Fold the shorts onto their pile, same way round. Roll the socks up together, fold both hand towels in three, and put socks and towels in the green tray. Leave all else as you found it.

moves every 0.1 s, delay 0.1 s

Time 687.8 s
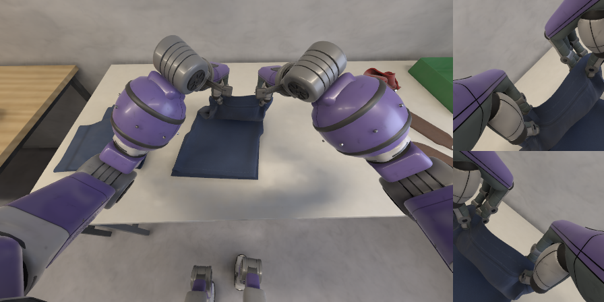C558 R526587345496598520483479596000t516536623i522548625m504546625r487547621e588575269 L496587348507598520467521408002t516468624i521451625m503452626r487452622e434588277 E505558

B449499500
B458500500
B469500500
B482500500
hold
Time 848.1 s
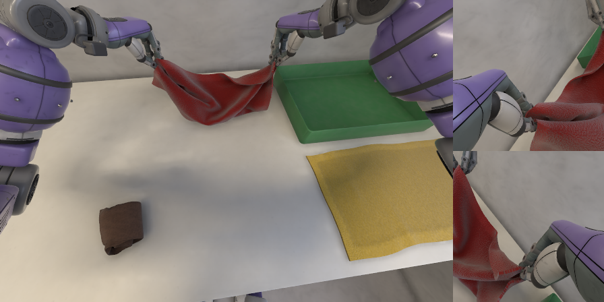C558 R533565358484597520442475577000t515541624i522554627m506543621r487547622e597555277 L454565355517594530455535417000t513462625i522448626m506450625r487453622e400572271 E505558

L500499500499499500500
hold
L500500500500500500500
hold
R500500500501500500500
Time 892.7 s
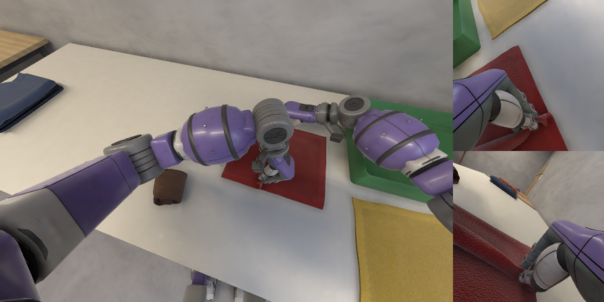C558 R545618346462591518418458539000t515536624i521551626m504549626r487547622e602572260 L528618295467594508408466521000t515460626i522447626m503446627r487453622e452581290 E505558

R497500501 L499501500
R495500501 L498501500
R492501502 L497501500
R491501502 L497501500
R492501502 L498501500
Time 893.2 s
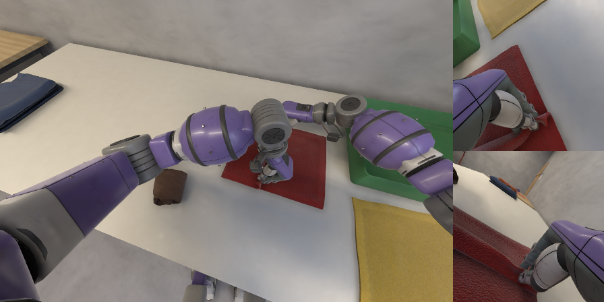C558 R543618346462591518418458539000t515536624i521551626m504549626r487547622e601572261 L528618295467594508408466521000t515460626i522447626m503446627r487453622e451581290 E505558

R494501501 L498501500
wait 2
L500501500
hold
R500499501t506541479 Lt506452474i496528486
R500497501500500499500t504528487i499486493m501495495r499507501 L500498500t504467485i498516493m502508495r499493501
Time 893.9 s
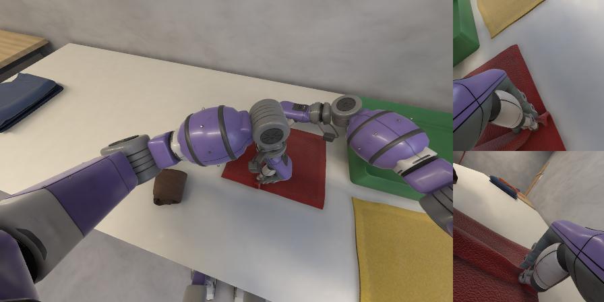C558 R541618347462591518418458539000t515536624i521551626m504549626r487547622e600573262 L527618295467594508408466521000t515461626i522447626m503446627r487453622e450581290 E505558

R500495500499500497500t501502498i500509500m500514499r499517501 L500496500500500498500t501498497i499495499m501489499r499483501
R500492500498500496500t500482501i500523500m500528501r499526501 L500492500499500496500t500519499i500478499m501475500r499471501
R501489500498500495500t499477501i499522500m500523500r500524500e506486505 L500490500498500495500t498526498i496475499m501478499r500481499
R501488500497500494500t499478501i499521499m501517499r502514499e506484505 L501488500499500494500t499526498i497478498m501484498r502490499
R502488500497500494500t500491499i500508499m500506498r501507499e505485505 L502488499499500494500t499512499i498491499m500496498r501494499
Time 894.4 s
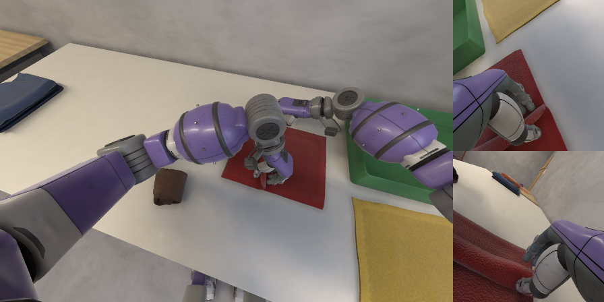C558 R541614347469594515415465541043t515517625i521575626m504576626r487576623e603567264 L527614295474596506406473521044t515482624i521424625m504423626r487427622e448581290 E505558

R501489499497500495500t500499499m500502499r501502499 L502489499499500494500t500502500i500499500
R502489500497500495500 L501490500498500494500
R502490500497500494500 L501490500498500495500
R502491499497500494500 L502490500499500495500
R501493499498500496500 L502493499499500496500
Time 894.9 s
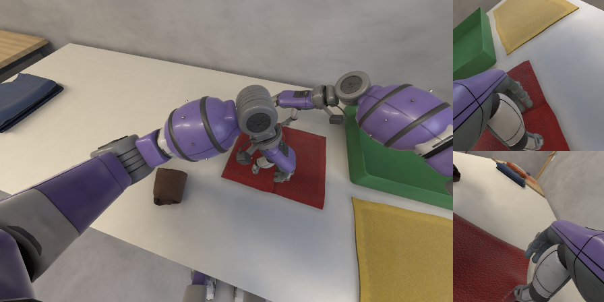C558 R543609346479597510413477542047t515516624i521578625m504578625r488578622e604562267 L529609295484599504404483522047t515484624i521422625m504422625r487422622e446581289 E505558

R501495500499500497500 L501496499499500497500
L501498500
hold
hold
hold
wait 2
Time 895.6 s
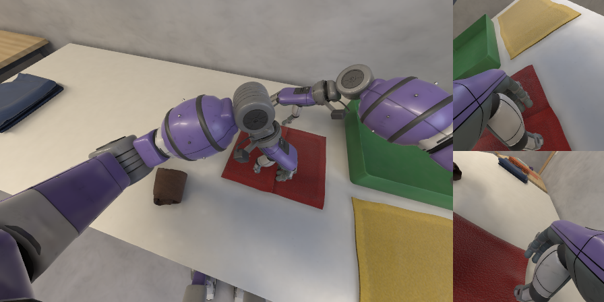C558 R543608346482598509412479543047t515516624i521578625m504578625r488578622e604560267 L529608294486599503403486522046t515484624i521422625m504422625r487422622e445582289 E505558

R500500499
hold
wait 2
R508500497499500499500 L507500498500500499500
R517499495499499498500 L515500495500501499500
R528499492499499497500 L524500492500501498500
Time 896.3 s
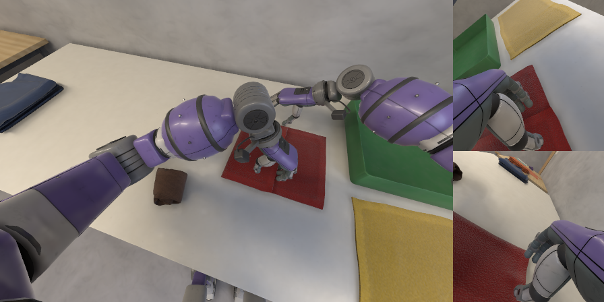C558 R545608345482598509412480543047t515516624i521578625m504578625r488578622e606560266 L531608294487599503403487522046t515484624i521422625m504422625r487422622e448582289 E505558

R534500490498499497500 L529500491499501497500
R537500489498498497500 L532500489499501497500
R539500488498498496500e513490487 L535501488499502498500
R539500488498498496500e512490488 L535501489500501498500
R538500489e509492489 L534501490500501498500e525493502
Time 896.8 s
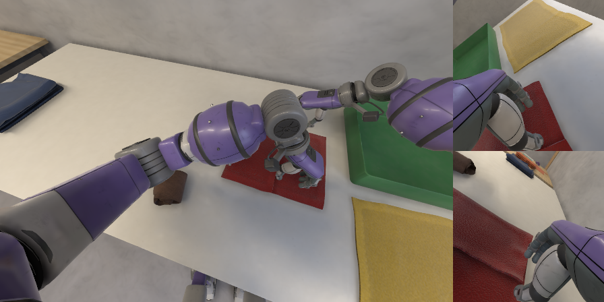C558 R562607340488599506410486541047t515516624i521578625m504578625r488578622e611557260 L546608289491600502404491525046t515484624i521422625m504422625r487422622e459582288 E505558

R536500490499499498500 L533501489500501498500e522484507
R535501490499498497500 L533503489e522479510
R535508490499498497500 L533509489e523481507
R534516490499498498500 L533514489e524482504
R526524492 L525521492e518485503
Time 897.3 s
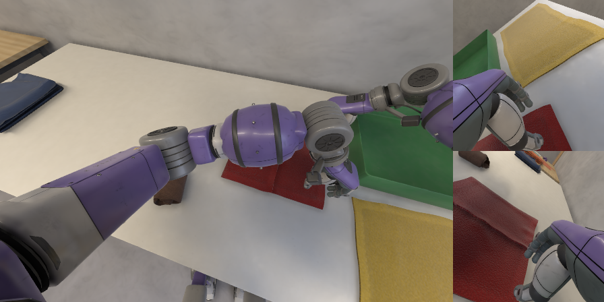C558 R582608335492600504408491538047t515516624i521578625m504578625r488578622e615553255 L564610283493600502404492526046t515484624i521422625m504422625r487422622e473574291 E505558

R516529495499499499500 L515525495e510490502
R507527498 L507525498e504499499
R502521499 L502520499e501505497
R500511500 L500511500e499505497
R500504500 L500504500e499502499
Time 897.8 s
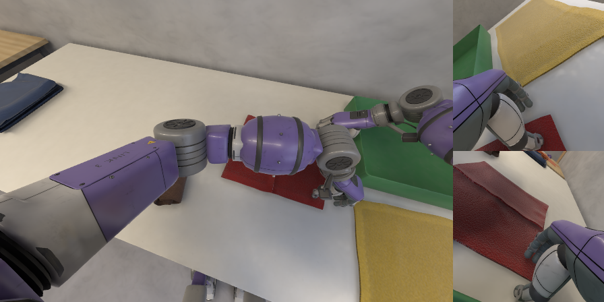C558 R590622332493600502407493537047t515516624i521578625m504578625r488578622e614558255 L572622281493600502404493526046t515484624i521422625m504422625r487422622e479571291 E505558

hold
hold
Rt500503500i500498500m500498500r500497500 L499501500500500500500t500496500i500503500m500502500r500503500
R500501500500500499500t500505500i500495500m500496500r500495500 L499501500500500499500t500494500i500505500m500504500r500505500
Rr500495500 Lm500504500r500505500
R500501500500500499500t500504500i500496500m500496500r500495500 L500501501t500495500i500505500m500504500r500506500
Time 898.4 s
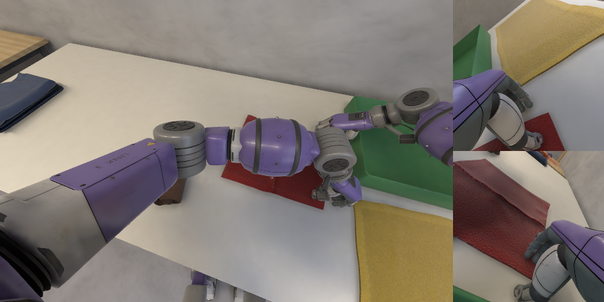C558 R590622332494600503407494537042t515519624i521575625m504575625r488574622e614558255 L572622281494600502404494526040t515480625i521426625m504425625r487425622e478572291 E505558

R500501500t500503500i500496500m500496500r500495500 L500501501499500499500t500495500i500505500m500504500r500506500
R500501500499500499500t500503500i500496500m500496500r500495500 Li500505500m500504500r500506500
Rt500503500i500496500m500496500r500495500 L500501500t500495500i500505500m500504500r500506500
Rt500503500i500496500m500496500r500495500 L500502500500500499500t500495500i500505500m500504500r500506500
R500502500500500499500t500503500i500496500m500496500r500495500 Lt500494499i500505500m500504500r500506500
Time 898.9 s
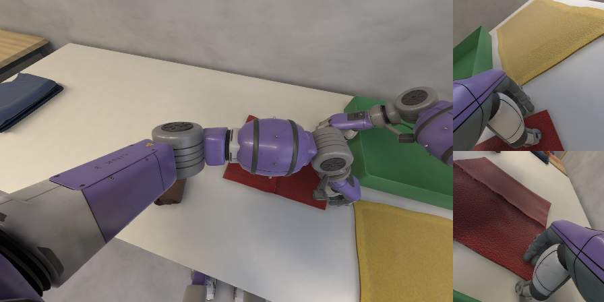C558 R590622332496600502407495537033t515522624i521570625m504570625r488568622e614558255 L572622281495600501403495526030t515476625i521432625m504430625r487433622e477572291 E505558

Rt500503500i500496500m500496500r500495500 L500502500500500499500t500494499i500505500m500504500r500506500
R501502500499500499500t500503500i500495500m500496501r500495500 Lt500494499i500505500m500504500r500506500
R501502500t500503500i500495500m500496501r500495500 Li500505500m500504500r500506500
Rt500504500i500495500m500496500r500495500 Lt501495500i500505500m500504500r500506499
Rt500504500i500495500m500495500r500495500 Li500506500m500504500r500506499
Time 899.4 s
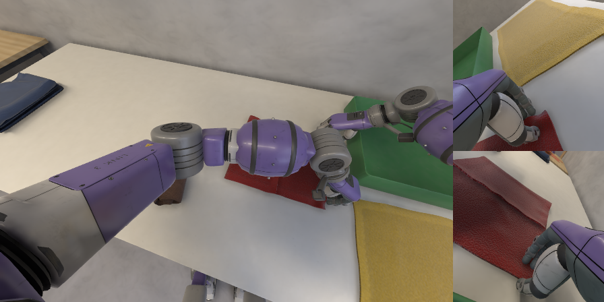C558 R590622332497600501407496537023t515527624i521565625m504565625r488560622e614557255 L572622281496600501403496526019t514472624i521440626m504436625r487442622e477572291 E505558

Rt500504500i500495500m500496500r500495500 Lt501495500i500506500m500504500r500506500
Rt500504501i500495500m500496501r500495500 Lt501494500i500506500m500504500r500505500
Rt500504501i500494500m500496501r500494500 Lt500494499i500506499m500504500r500505500
Rt500505500i500494500m500496500r500494500 Lt500493500i500506499m500505500r501504500
Rt500507499i500494499m500495500r500495500 Lt500497499i500506498m500505500
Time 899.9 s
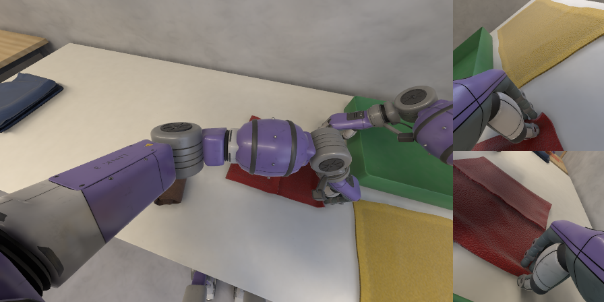C558 R590622332497600501407496537011t515532625i521558626m504558625r488552622e614557255 L572622281496600501403496526008t515468625i521447626m504442625r487450622e477572291 E505558

Rt500508499i500493499m500495500 Lm500505500
Ri500493499m500496500 Li500504499m500505500
Rt499505499m500496500 Lm500505500
Rt500502499i499499499m500495500 Lm500505500
Lt501494499i499502499m500501499
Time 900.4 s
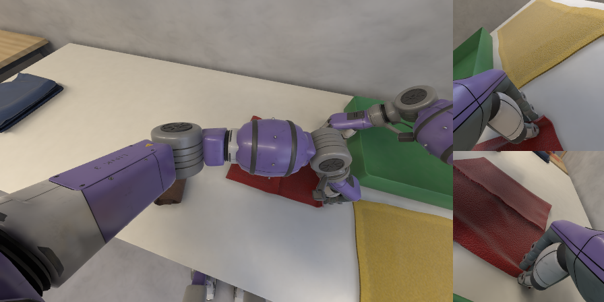C558 R590622332497600501407496537003t515534626i522552626m504552625r488547622e614557255 L572622281497600501403496526004t514469625i522451625m504449626r488452622e477572291 E505558

R501503500t500508498i499496499m500499500 L500502501t502488497i499504498m500502498
R500499500t502525491i499486495m501496497 L499498501499500499500t504473490i498513494m501506495
R498493501500500498500t504539482i498478490m501492495 L497492502499500498500t506460481i497522489m501511494
R495486502499500497500t506544476i497475487m501488493 L494485502499500497500t506459478i497525487m501512493
R492479503499500497500i497476487 L491479503499500496500e486490510
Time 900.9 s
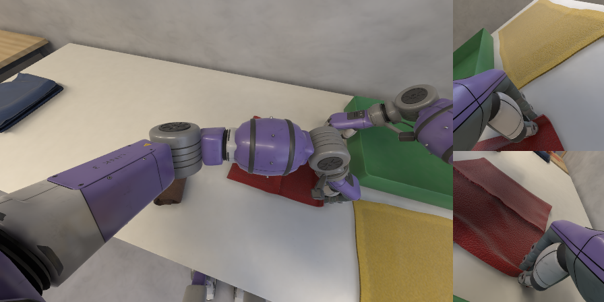C558 R589620332499600501407498537000t515536625i521550626m504552625r488547622e614556255 L571620281498600500403498526000t515464624i521449626m503452624r488453622e474572292 E505558

R489477504498500497500 L488477504499500496500t506461479i497527486m502511495e482484514
R487477505498500497500t506542476i497475487 L486478505499500496500t505461478i496527486e480486513
R484479505498500496500 L484479505498500495500m499512494e478492510
R483479505499500496500 L482480505498500495500t506460478i496528485m502511494
R480481506499500497500t506542476 L480481506499500495500
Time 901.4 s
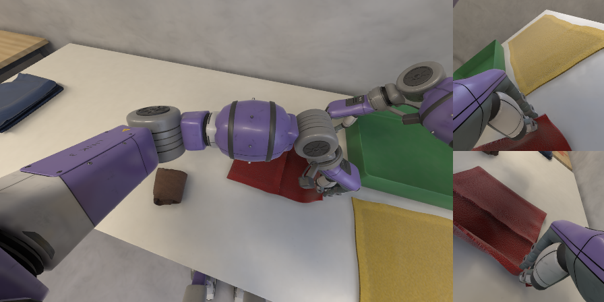C558 R584610334504600498407504537000t515537625i521551626m503552625r488547622e614552257 L565610283506600499403506526000t515462624i521449626m502453624r488453622e466567297 E505558

R478482508499500497500 L478482507499500496500m502511494
R477486508498500496500 L476486508498500496500
R477490508498500496500 L475490508498500496500
R475493508499500497500m502487493 L474494509498500495500
R475496508499500497500 L474496509499500496500e469508494
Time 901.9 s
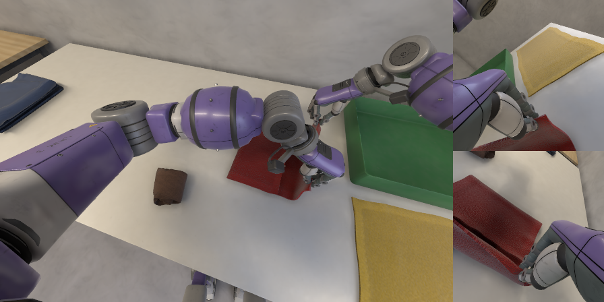C558 R571601338512599495408512537000t516538625i521551626m503552625r488547622e610550265 L552601287515599496404516525000t516462624i522449626m505452625r488453622e447567299 E505558

R474498509499500497500 L473498509499500496500e469508493
R473499509499500496500 L472499508499500496500
R474499509499500496500e486496518 L473500509498500496500
R474500508498500496500 L473501509498500495500
R475504508498501497500 L474504509499501495500
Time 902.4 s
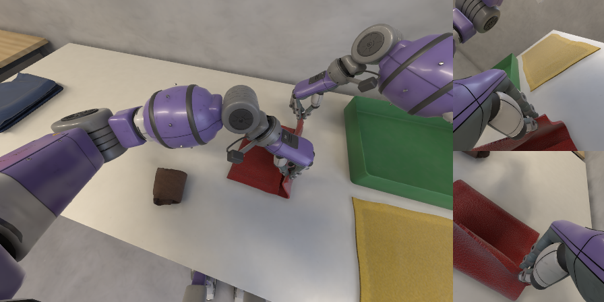C558 R557599343518598493409519536000t516538625i521551626m504552625r488547622e602549275 L538599292523597494406524524000t516462624i522449626m505452625r488453622e430569294 E505558

R475508508499500497500 L474509509499500496500
R477512508499500496500 L475512508498500496500
R477515507499500496500 L476516508498500495500
R480517507499500496500 L479517507499500495500
R483519506499500496500 L482519506499500495500
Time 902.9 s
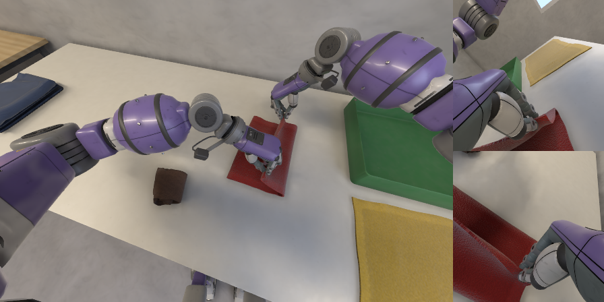C558 R545605346524596491410526536000t516538625i521551626m504552625r488547622e592551283 L525605296532594492409533524000t516462624i522449626m505452625r488453622e417573286 E505558

R485521505498500496500 L484521505498500495500
R488520504499500496500 L487521504498500495500
R491518503499500497500 L490519503499500496500
R494515502499500498500 L493515502499500497500
R497509501 L496509501
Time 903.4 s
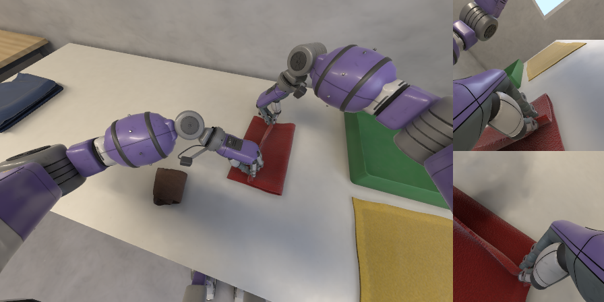C558 R539614348531594488412533535000t516538625i521551626m504552625r488547622e585554286 L518614298540591490412541523000t516462624i522449626m505452625r488453622e413577279 E505558

R499503500500500499500 L499503501
hold
R500500500
hold
R498501501 L498500500
R497501502 L496501501
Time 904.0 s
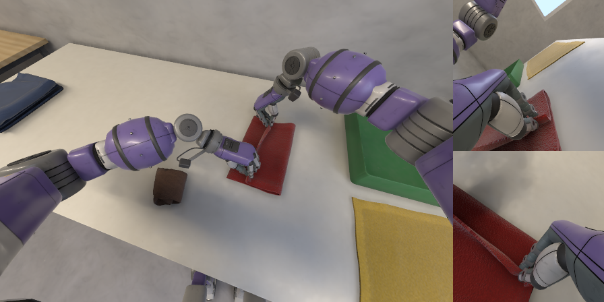C558 R538617349532594487413534535000t516538624i521551626m504552625r488547622e583555287 L517617299541591489412542523000t516462624i522449626m505452625r488453622e413579278 E505558

R496501502 L495501502
R495501501 L494501502
L496501501
hold
hold
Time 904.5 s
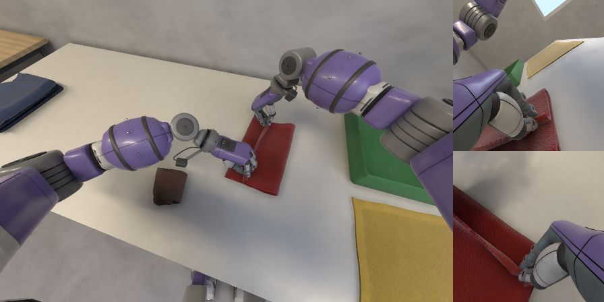C558 R536617349532594487413534535000t516538625i521551626m504552625r488547622e581556288 L515617299541591489412542523000t516462624i522448626m505452625r488453622e412578277 E505558

hold
R500498501500500501500t504536481i498478489m501490494r500502500 L500498500501500501500t504465482i496524488m500509495r499497500e499495503
R500495501501500502500t501515492i499497497m500504498r500508500 L499495500501500502500t501486493i498505497m499494499r499489501e498492505
R500491500502500504500t499489500i500518500m500520501r499525501 L499491500501500504500t500512500i499482501m500481501r499477502
R499489500502500505500t499478500i500524499m500524500r499527501 L499489500501500505500t500523501i499475499m501476501r498475500
R499487500502500506500t499473501i500524499m501522500r501518500 L499487500502499506500t501527502i499475498m502479500r501484499
